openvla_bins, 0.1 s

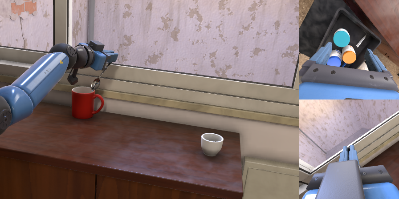R -122 -141 1171, 51 -11 85, 77 49 -40, 8. L -832 -57 876, -3 90 43, 94 -12 31, 94. Camera 485, 8 -94 -32

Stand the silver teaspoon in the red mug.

119 124 135 136 129 123 0 128 128 128 128 128 128 255
